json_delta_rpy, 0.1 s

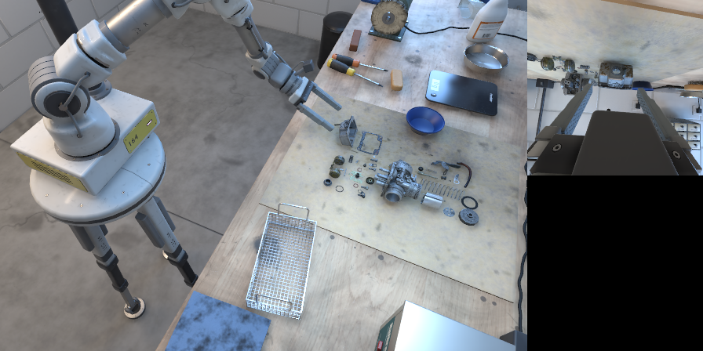R 509 419 973, 87 5 -49, -6 100 0, 80. Camera 644 -350 1699, -25 54 -80, 91 42 0

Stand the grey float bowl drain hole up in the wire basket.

{"arm": {"position": {"x": 8.3, "y": -0.1, "z": -9.9}, "rotation": {"roll": 0.2, "pitch": -2.5, "yaw": 0.5}}}
